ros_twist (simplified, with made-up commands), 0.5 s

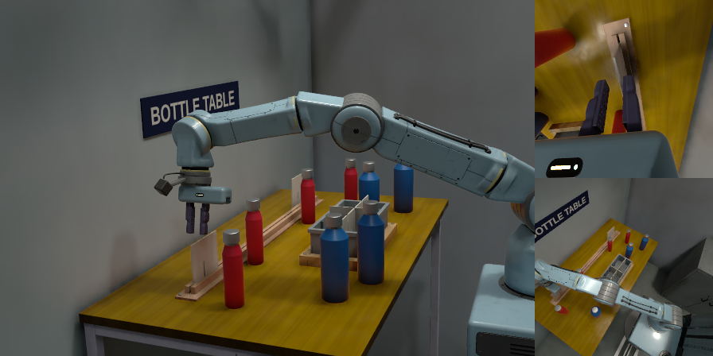R 728 232 134, 0 21 -98, 100 0 0, 19. Base. Camera 79 1335 515, 39 -90 -22, -92 -39 -4

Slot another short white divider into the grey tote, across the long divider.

twist: {linear: {x: -0.002, y: -0.001, z: -0.027}, angular: {x: 0.00, y: 0.00, z: 0.00}}
gripper: {position: 0.019}
cmd_vel: {linear: {x: 0.000, y: 0.000}, angular: {z: 0.000}}
